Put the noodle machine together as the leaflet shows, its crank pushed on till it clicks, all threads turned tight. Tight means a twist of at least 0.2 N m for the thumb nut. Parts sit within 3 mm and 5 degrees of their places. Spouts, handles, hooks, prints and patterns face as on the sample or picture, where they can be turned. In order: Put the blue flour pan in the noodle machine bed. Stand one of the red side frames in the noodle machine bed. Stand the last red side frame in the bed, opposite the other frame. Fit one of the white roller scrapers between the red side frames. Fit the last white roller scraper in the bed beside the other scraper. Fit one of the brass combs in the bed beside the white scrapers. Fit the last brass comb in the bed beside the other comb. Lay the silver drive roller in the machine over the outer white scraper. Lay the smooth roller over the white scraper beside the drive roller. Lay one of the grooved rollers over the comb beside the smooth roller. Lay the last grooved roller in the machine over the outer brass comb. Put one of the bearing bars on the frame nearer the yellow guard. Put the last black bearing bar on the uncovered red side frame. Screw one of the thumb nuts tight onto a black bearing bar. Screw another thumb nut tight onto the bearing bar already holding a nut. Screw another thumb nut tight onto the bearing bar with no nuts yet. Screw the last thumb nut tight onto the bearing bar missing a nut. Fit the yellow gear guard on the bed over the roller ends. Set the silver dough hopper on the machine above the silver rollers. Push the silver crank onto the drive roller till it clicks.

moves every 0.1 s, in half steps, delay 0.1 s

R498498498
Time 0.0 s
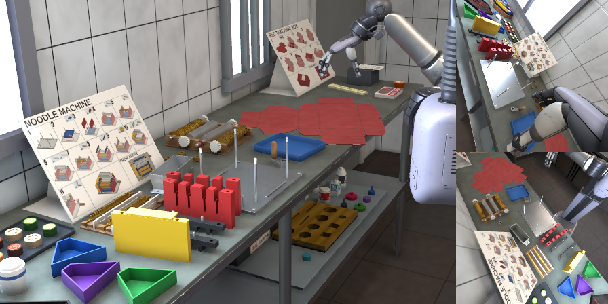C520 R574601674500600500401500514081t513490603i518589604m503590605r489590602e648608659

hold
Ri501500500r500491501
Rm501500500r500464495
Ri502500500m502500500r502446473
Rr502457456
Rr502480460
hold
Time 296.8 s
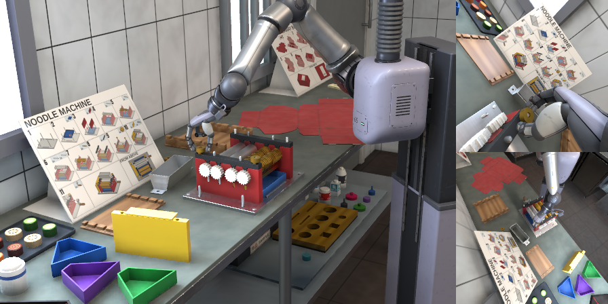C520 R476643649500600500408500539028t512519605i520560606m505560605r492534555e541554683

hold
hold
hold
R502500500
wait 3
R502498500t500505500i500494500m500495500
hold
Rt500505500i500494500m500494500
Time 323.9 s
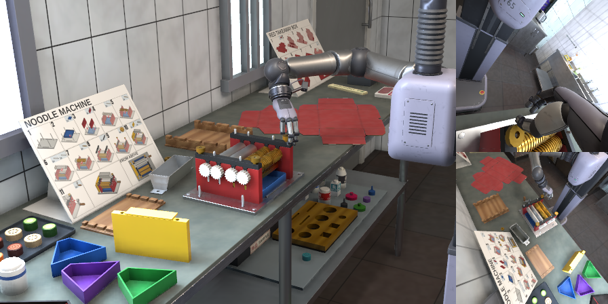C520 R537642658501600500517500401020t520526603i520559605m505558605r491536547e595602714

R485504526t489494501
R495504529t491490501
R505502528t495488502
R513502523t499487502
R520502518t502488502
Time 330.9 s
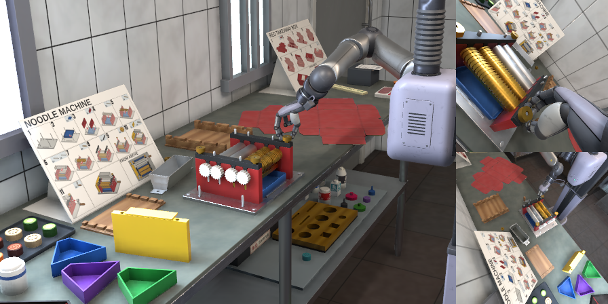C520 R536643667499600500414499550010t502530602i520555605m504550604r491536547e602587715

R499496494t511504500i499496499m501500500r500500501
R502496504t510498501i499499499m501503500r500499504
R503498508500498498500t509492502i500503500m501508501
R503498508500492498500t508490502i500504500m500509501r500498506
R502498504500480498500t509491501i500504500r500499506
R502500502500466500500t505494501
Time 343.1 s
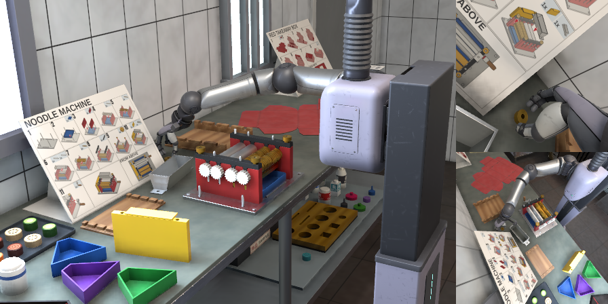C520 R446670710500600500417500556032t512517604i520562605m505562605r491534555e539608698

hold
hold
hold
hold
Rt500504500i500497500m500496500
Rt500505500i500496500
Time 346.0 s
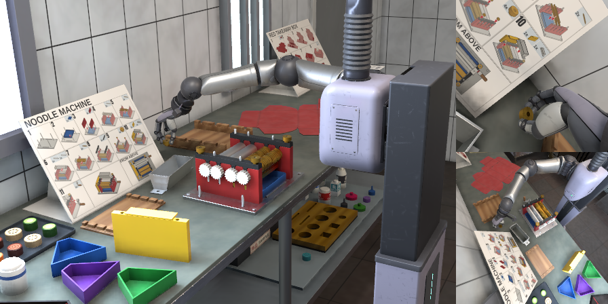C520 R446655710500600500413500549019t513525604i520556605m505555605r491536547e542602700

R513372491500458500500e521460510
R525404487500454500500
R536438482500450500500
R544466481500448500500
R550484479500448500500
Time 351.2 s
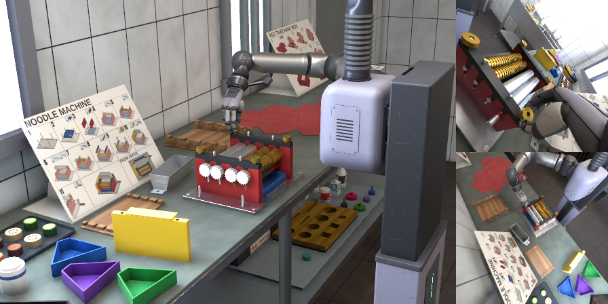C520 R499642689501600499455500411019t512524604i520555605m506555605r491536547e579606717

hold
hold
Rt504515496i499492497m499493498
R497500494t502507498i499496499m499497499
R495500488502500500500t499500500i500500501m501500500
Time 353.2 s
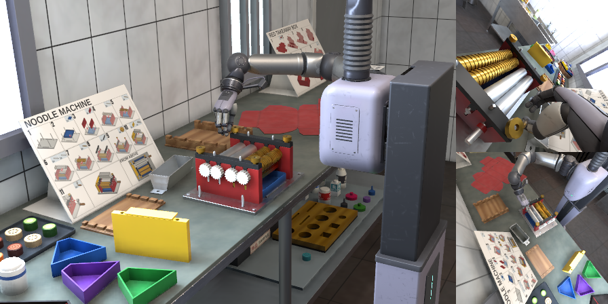C520 R494642684500600499450499413016t510530601i520559605m506558605r491536547e576605716

R516500518t499490503
R521500512t501491502
R526500503t503490502
R528500495t505491502
R526498483t507494501
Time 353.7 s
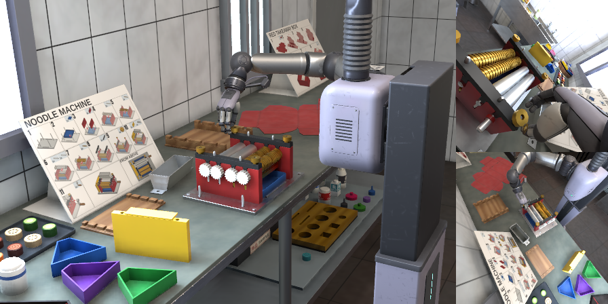C520 R497642687500600500450500413026t505520603i520559605m506558605r491536547e579605717

R520498476t509498501
R511498471t508501500
R501498470t507505500
R493498469t505507499
R485498473t503510499
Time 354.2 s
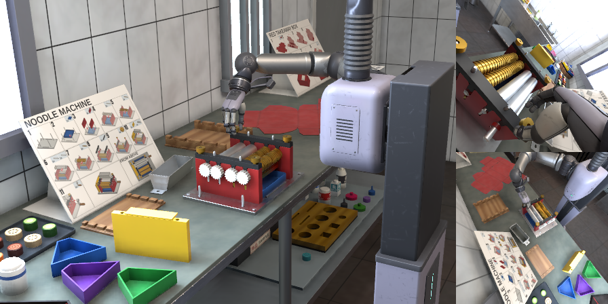C520 R500642683500600500450500413035t515512605i520559605m506558605r491536547e581604717

R478498480t500511499
R473498491t497512499
R470500499t495511499
R473500511t494508499
R480502518t492503499
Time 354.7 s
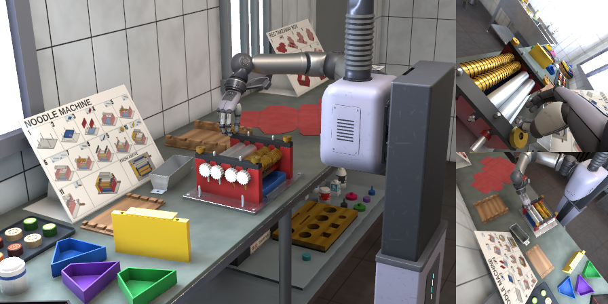C520 R496642681500600499450500413021t519525603i520559605m506558605r491536547e578604717

R489502525t491499500
R499502526t491495500
R509502523t493492501
R516502518t496489501
R523502512t498488502
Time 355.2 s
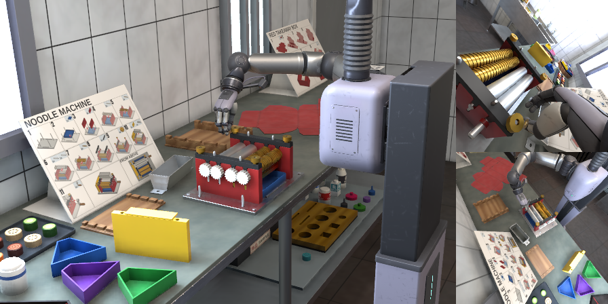C520 R494642686500600499450499413017t508529601i520559605m506558605r491536547e576604716

R526500503t501488502
R527500493t503489502
R524498483t506493502
R518498476t508496502
R511498471t509501501
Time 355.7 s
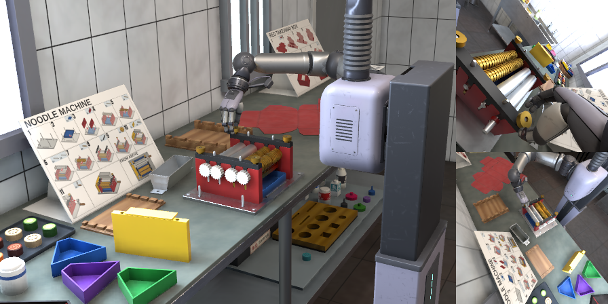C520 R499642686500600500450500413033t506513604i520559605m506558605r491536547e581604717

R501498470t508504500
R493498471t507508500
R483498474t504510499
R476500480t501512499
R473500491t498513498
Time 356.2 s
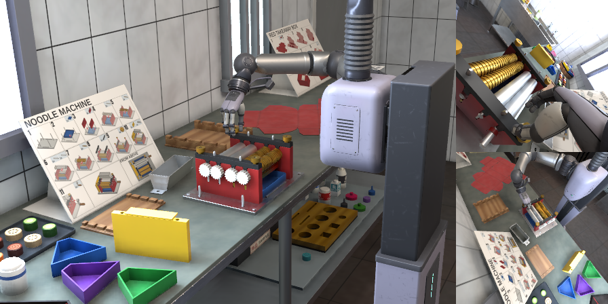C520 R498642682500600499450500413033t519513605i520559605m506558605r491536547e579604717

R472500501t496512498
R473500511t494509499
R480502520t492504500
R489502525t491500500
R501502526t490496501
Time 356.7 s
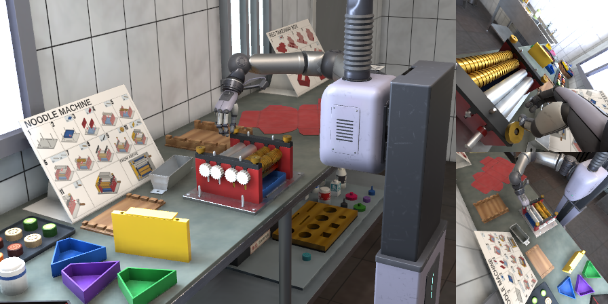C520 R494642683500600499450500413016t515531602i520559605m506558605r491536547e576603716

R509502523t492492501
R518502518t494489502
R523502512t498487502
R528500503t501487502
R527500493500496498500t504489502
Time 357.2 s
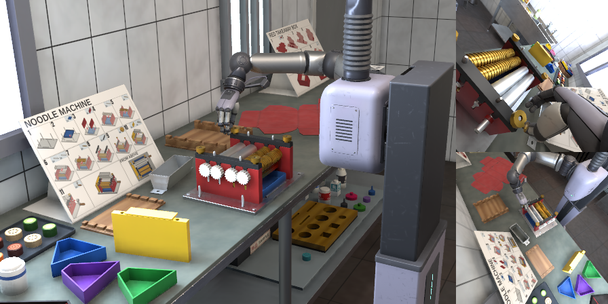C520 R496642687500600499450499413022t505524602i520559605m506558605r491536547e578603717

R526500483500486498500t506492502
R521498474500478500500t508496501
R515498470500474500500t508500501
R507498469500472500500t508504500
R499500470500472500500t506508500
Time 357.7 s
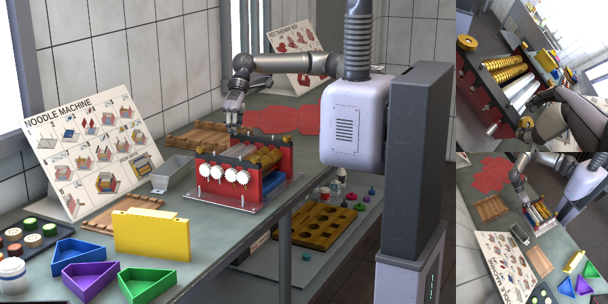C520 R500643684500600500461500408036t511510605i520559605m506558605r491536547e579603717

R491500473500470500500t504511499
R486500477500470500500t501513499
R482498484500470500500t498514498
R479498492500470500500t495513498
R472498499500470500500t492512498
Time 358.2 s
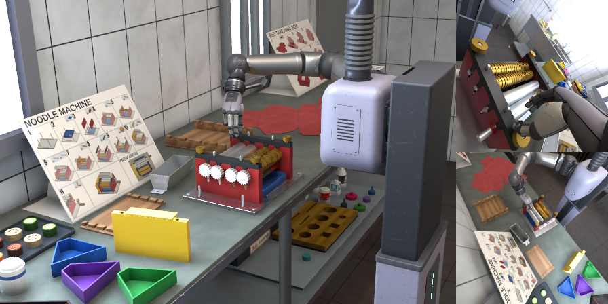C520 R500643681501600500478500402029t522517604i520559605m506558605r491536547e574603716

R462500502500470500500t489509498
R463502514500470502500t487504499
R481504532500470500500t491498500
R508500541500474500500t498493502i500501500m499501500r500499504
R535498541t501492502r500498505
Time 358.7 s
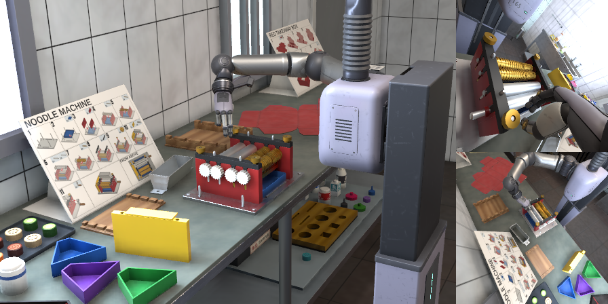C520 R495643685501600499500499400020t509526602i520559605m506558605r491536548e565603713

R539496528t503493502r500498506
R530498515r500499504
R517498504t503498501
Rt501499500r500500502
Rm500501501
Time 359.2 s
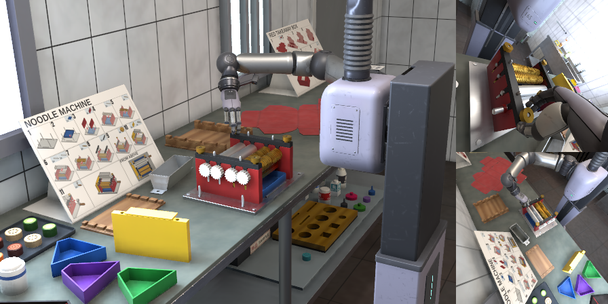C520 R500643689501600500504500400028t513519605i520560605m505559605r491534554e569603715

hold
Rt500504500i500496500m500497500
R500498498500502500500t500505500i500495500m500495500
R500498498500506500500m500495500
R500498496500514500500t500504500i500496500m500499500
R500498498500526500500t500508498i500497499m500496498
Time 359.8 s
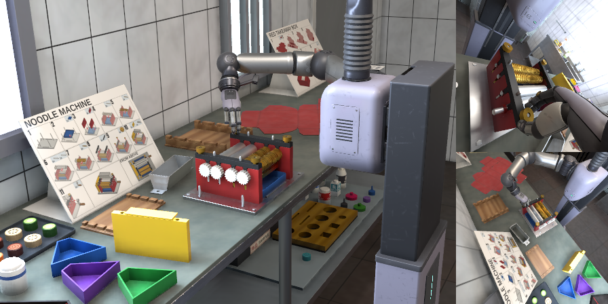C520 R500643689501600500502499400022t513522605i520556605m505557606r491534555e569603715

R500500498502558500500t501517495i499493498m500492497r500500498
R500500498502590500500t503525491i498489496m499488495
R502498496500614502500r500500497e596496514
R500498496500626502500t505525491i498487496m499486495
R498498496498630502500t506526490m499485494r500500498
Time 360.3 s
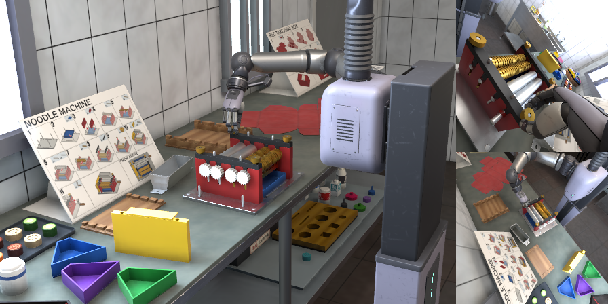C520 R500643689501600501454501411017t510525604i520553605m505556605r491534553e579602717

R496498498498630502500t508525489r500500498
R494498499498632502500r500500498e554488498
R494498501500632502500t510524490i498492497r500500498
R494498503500632502500t511523491r500501498
R494498505500634504500t513522492i499494498m500485494r500501498e476488499
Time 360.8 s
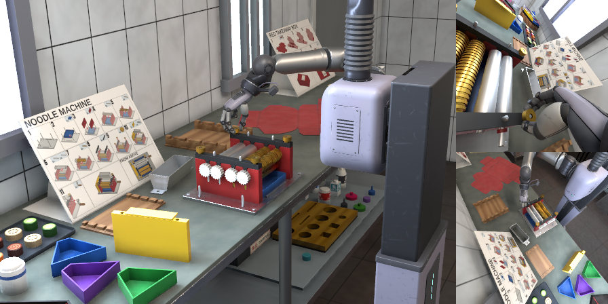C520 R500643687502600500401502488016t505526603i520550604m505558606r491534549e592599717

R494498505500634504500t515521492i499495498m500483493r500501498
R495498507502636504500t516520493i498497499m500486495
R495496511502636502500t508515495i499500500r500501499
R498496514504636502500t498506498m498482492e387476482
R503498512502636500500t495506498i499497499m498487496e385476474
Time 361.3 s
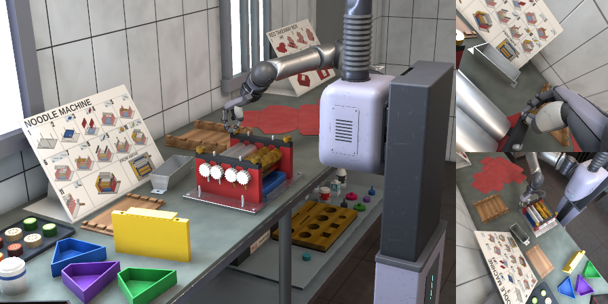C520 R498643687500600498422501563001t520538600i519547603m507557605r491536547e582596717

R509498509504636500500t494503500i500498500m498489497e385454460
R513498507504634498500t494501500i500499500m498491497e396426447
R515498504504628498500t495498501i500501501m498492498e407412436
R514496500504594498500t494495502i500502501m499494498e436430447
Rt494495502i500503501m499494498
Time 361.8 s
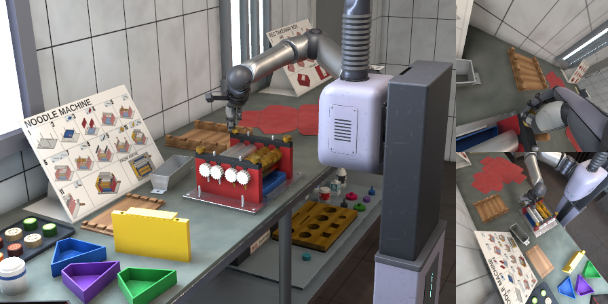C520 R497643689498600499500501600004t519535602i519547604m507556606r491536547e561586709

R516498498t495495501i501503501m499494498r500500502
Rm498494498r500499503
R512500497502504496500t494496501i500503501m499495499r500499503
Rt492497501i500501500m499497499r500499503
Rt492497501
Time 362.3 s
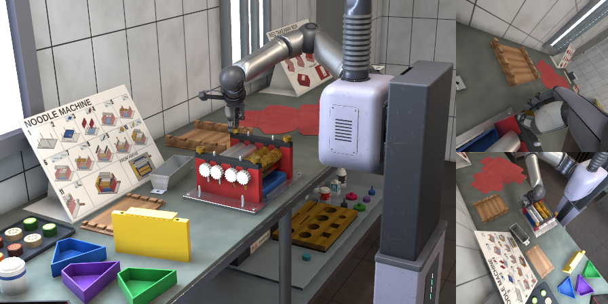C520 R498643689499600500516500599013t520529604i520552605m506556606r491535551e557580705

R508500495r500499502
R504500498t497499500m500498500r500500501
R498500500t501501500m501500500r500500499e495494494
R494500503500496498500t500499500i500502500m500502500e497486492
R494498503500490498500t500498500i500503500m500503500e501484494
R494498501500480500500t500496500i500505500m500504500
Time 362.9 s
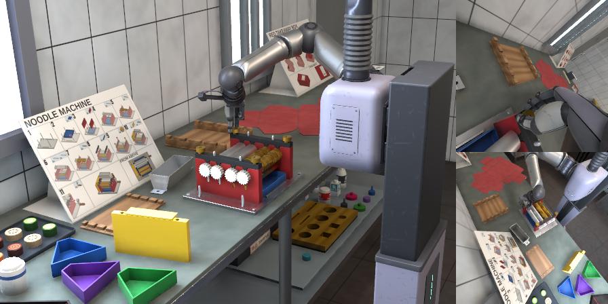C520 R498643689499600500516500599015t520527604i520552605m506557606r491534551e556580704

R498498498500466500500t498494500i500507500m500504499r500500501
R502500496500456500500t496494500m500502499r500500503
R504498496500452500500t494496500
R506498495500452500500t495497500m500499500r500500503
R506498495500454500500
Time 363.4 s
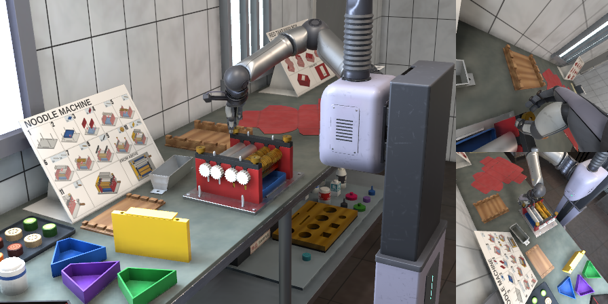C520 R497643689499600500494500600028t517520604i520560605m506561606r491534553e560578705

R505498493500456500500t498499500
R505498493500456500500
R505498493500456500500
R505498493500456500500e540512518
R506498495500464500500
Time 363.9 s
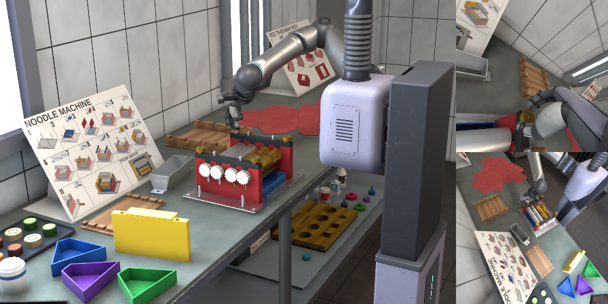C520 R499643689500600500461500592029t513519604i520560605m506560606r491534555e569578709

R504500496500476500500
hold
hold
hold
R500498498
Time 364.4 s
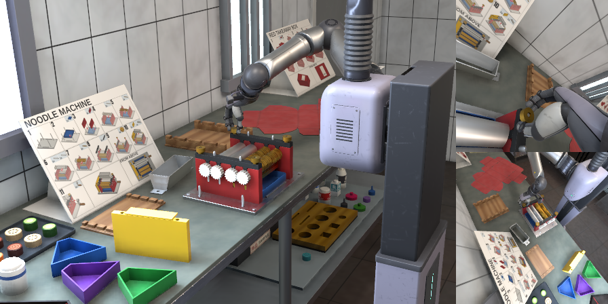C520 R499643688500600500449500586029t513519604i520560605m506560606r491534555e572579710

Rt500504500i500496500m500495500
Ri500495500m500494500
Rt500504500i500495500m500494499
Rt500504500i500495500m500499499
Rt499500500i500499500m499498499
Rt501514496i499494498m499491497r500500499
Rt503526490i498488496m499485494r500500498
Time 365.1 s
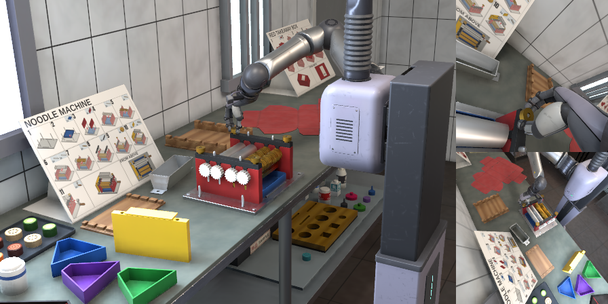C520 R499643688500600500449500586020t513523604i520554605m505556606r491534555e572579710

hold
Rt503525490i498489496m499485494r500500498
R500498498502502500500t503528487i498487495m499483492r500500498
R500498498500506500500t504531485i498486494m499482491r500500498
R502498498500514500500t504532484i498485494m500481491r500500498
R500498498500528500500r500500498
R500498500500558500500t504531485r500500498
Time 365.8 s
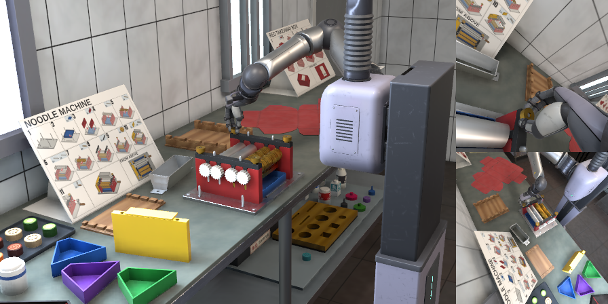C520 R499643688500600500451500587016t513525604i521552605m503555605r491534551e571579710

R498498500500588500500t504529486i496487495m501483492r500501498e428490469
R498498500502612500500t504527488i496488496m500484493r500501498
R500498500502616500500t506524490i496490496m500486494r500501498e419486454
R504498500502588500500t510522491i497493497m499486494
Rt515520493i498495498m499487495r500501499
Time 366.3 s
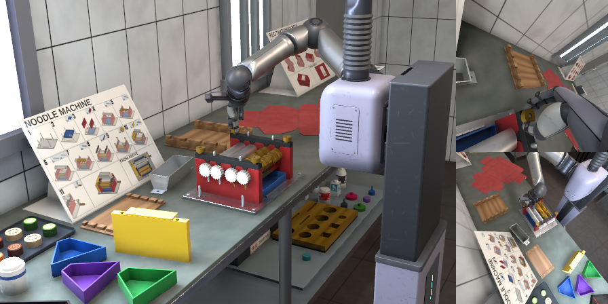C520 R498643688499600500504500600015t503526603i521550604m506557606r491535548e559577704

Rt519519494i498497499m498485494
Rt519520494i498493498
Rt518521492i498491497
Rt518522492
Rt510511498i498495499m499493498
Rt499500500i499500500m500499500
Rt500498500i500502500m500501500
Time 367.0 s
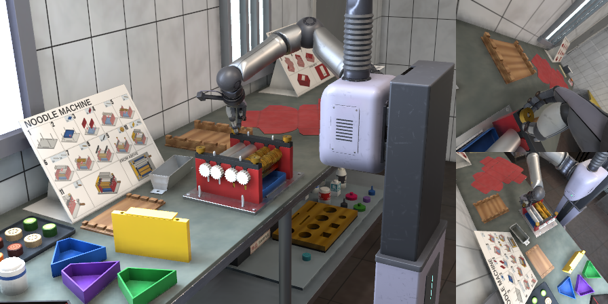C520 R499643689499600500525500597017t504525603i521553605m506556606r491536547e555576701

R500498496t501498500i500503500m500503500
Rt502497500i500504500m500504500
Rt504495500i500505500m500504499r500499502
Rt506496501i500505500m500502500r500498505
Rt506498501i499502500r500498506
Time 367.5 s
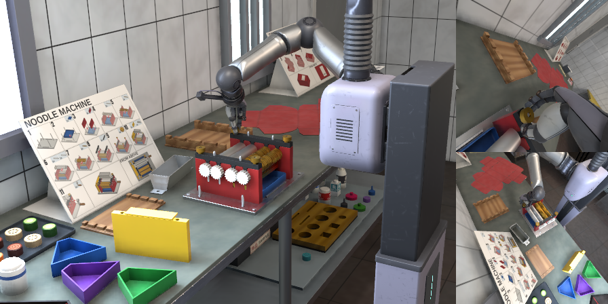C520 R499643689500600500526500596028t507519603i521559605m506561605r491535549e555576701

R500488498t505499501m500499500r500499505e503486494
R500470498r500500504e508468485
R500448498500492500500t502500500e520456484
R502434498498480500500
R500430496498466500500
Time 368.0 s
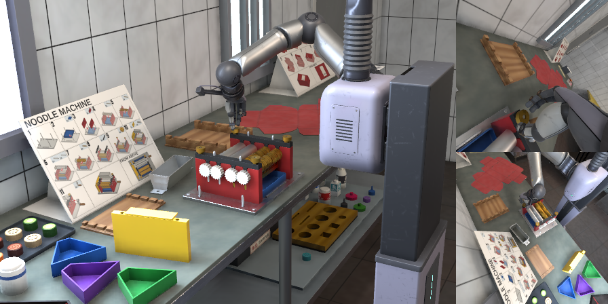C520 R499637689499600500523500597029t512518604i520559605m506560605r491534555e557570699

R499436494496458500500
R495448487496452500500
R490460479496450500500
R487472471496450498500e521498508
R482480468496450498500e513502509
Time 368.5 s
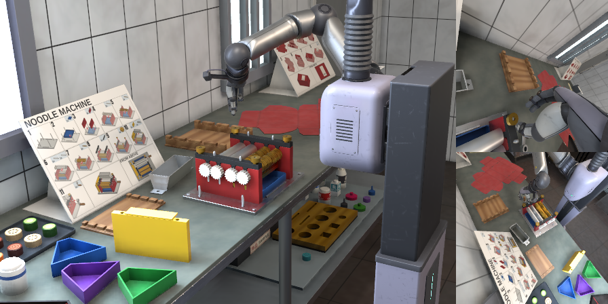C520 R498627686500600497492503600029t512519604i520559605m506560605r491534555e565566700

R482486466496452498500e509504507
R482490464496452500500e507504505
R480490462496452500500e505504506
R480492460496450498500
R479494458496450498500
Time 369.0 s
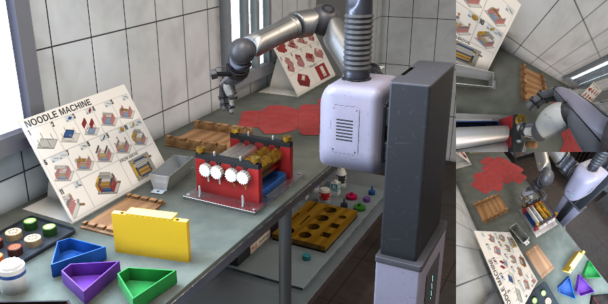C520 R495625680502600495462506592029t512519604i520559605m506560605r491534555e566567701

R479496458498450498500
R479496458498450498500
R477498456498452498500
R477498456496452498500e490512503
R477498456496452496500e488514503
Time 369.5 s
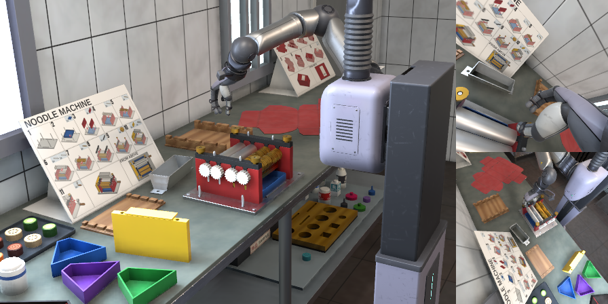C520 R490624671506600494431508572029t512519604i520559605m506560605r491534555e565568701

R477498456496450496500e488514503
R477498456498450496500e486512501
R477500456498452498500
R479500456498452498500
R482500460498458498500
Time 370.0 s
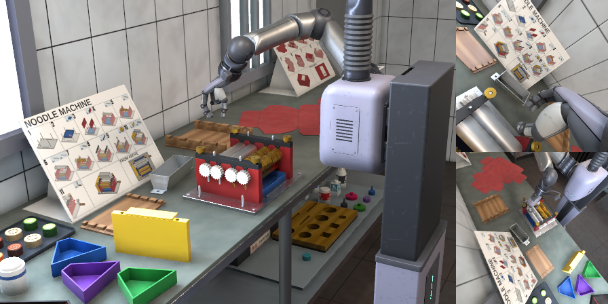C520 R486624663510599495411511545029t512519604i520559605m506560605r491534555e562570702

R485498469500466498500
R490498479500476498500
hold
R497500492
hold
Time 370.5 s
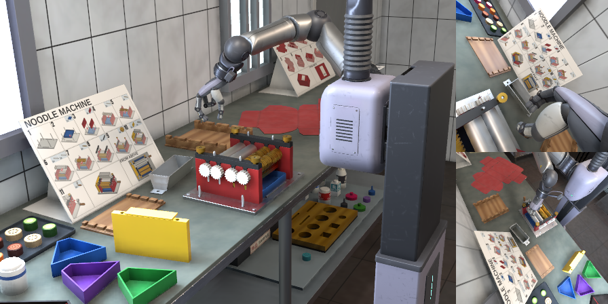C520 R484624659512599496405513529029t512519604i520559605m506560605r491534555e560571701

hold
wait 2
B498506500
B495518500
B492531500
B489542501
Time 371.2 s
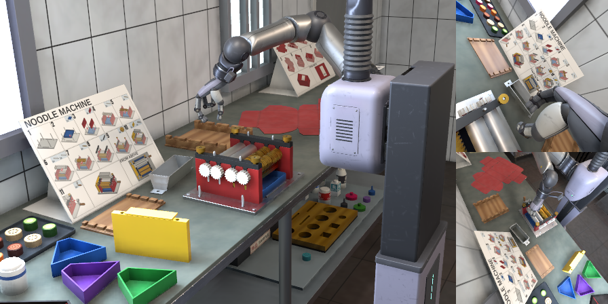C520 R483624655512599495405513529029t512519604i520559605m506560605r491534555e558571694

B487552501
B485559500
B484562500
B483563501
B484562501
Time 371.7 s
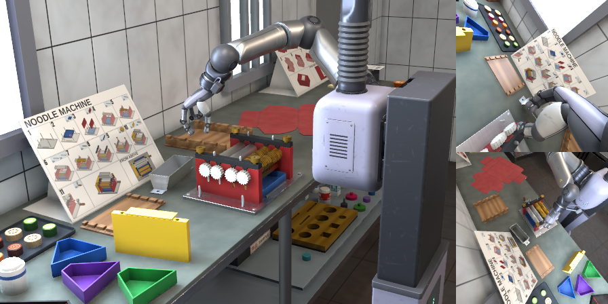C520 R475624628512599496405513529029t512519604i520559605m506560605r491534555e551571671

B485557500
B487550500
B490540501
B493529501
B496516500
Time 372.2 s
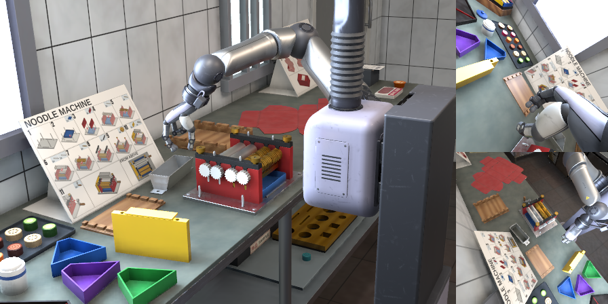C520 R466624599512599496405513529029t512519604i520559605m506560605r491534555e543571643

hold
hold
hold
hold
hold
